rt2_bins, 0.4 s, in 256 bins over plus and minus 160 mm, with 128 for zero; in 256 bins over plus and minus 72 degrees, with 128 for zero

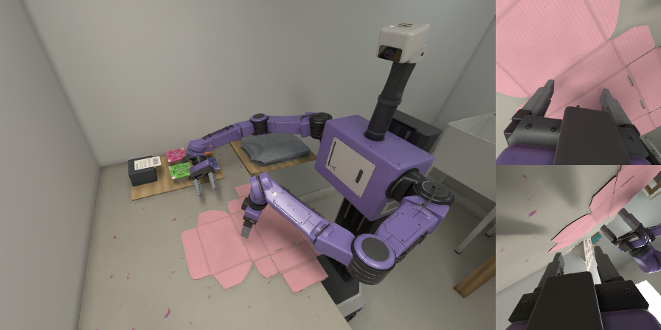R 614 -233 897, 4 91 -42, -86 24 45, 60. L 507 -27 870, 12 -12 -99, -70 -71 1, 89. Base. Camera 746 458 1562, -33 -72 -61, -92 39 3

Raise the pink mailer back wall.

0 128 128 128 128 128 128 93 128 128 128 128 128 128 12 63 128 128
